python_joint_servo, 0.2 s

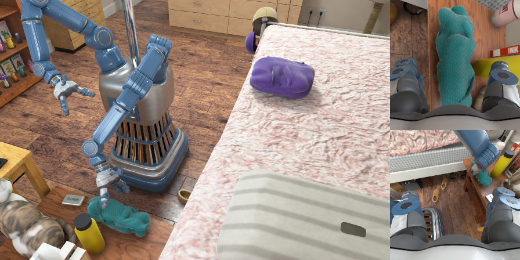R joints 17 28 7 129 70 41 -58, 412 -53 336, 21 85 -48, 96 -27 -5, 115, tips 0 -72 116, 15 70 117, -15 70 117. L joints 12 80 19 62 73 -59 74, 672 247 113, 40 55 -73, 87 2 49, 115, tips 0 72 116, 15 -71 117, -15 -71 117. Torso joints 10. Camera 1193 790 1084, -70 -26 -67, -34 94 0
right.servo_j([0.303, 0.492, 0.130, 2.248, 1.222, 0.721, -1.019])
right.gripper.move(0.115)
right.move_thumb(0.000, -0.072, 0.116)
right.move_index(0.015, 0.070, 0.117)
right.move_middle(-0.015, 0.070, 0.117)
left.servo_j([0.204, 1.402, 0.333, 1.089, 1.273, -1.037, 1.299])
left.gripper.move(0.115)
left.move_thumb(0.000, 0.072, 0.116)
left.move_index(0.015, -0.071, 0.117)
left.move_middle(-0.015, -0.071, 0.117)
torso.move(0.010)

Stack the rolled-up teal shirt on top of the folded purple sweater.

right.servo_j([0.303, 0.492, 0.130, 2.248, 1.222, 0.721, -1.020])
left.servo_j([0.211, 1.516, 0.326, 0.904, 1.272, -0.977, 1.225])
